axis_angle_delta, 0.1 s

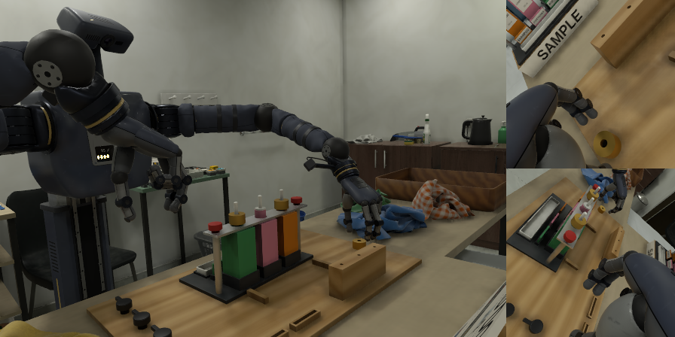R 567 -226 1028, 0 0 -100, 17 99 0, 50, tips 15 14 124, 23 79 126, 6 79 125, -10 41 66, -21 39 59. L 672 313 853, 0 0 -100, -90 43 0, 55, tips 15 -12 124, 24 -82 125, 7 -82 125, -10 -40 66, -21 -39 59. Base. Camera 1003 -551 1153, -60 79 -14, 80 60 -5

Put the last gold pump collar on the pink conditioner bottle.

right position: 0.0 0.0 0.0; gripper: 5.1; thumb: 0.0 0.0 0.0; index: 0.0 0.0 0.0; middle: 0.0 0.0 0.0; ring: 0.0 0.0 -0.1; little: 0.0 0.0 0.0
left position: -0.1 -0.1 -1.0; gripper: 4.6; thumb: 0.0 -0.5 0.0; index: -0.1 0.5 0.0; middle: 0.0 0.5 0.0; ring: 0.0 0.1 0.0; little: 0.0 0.0 0.0
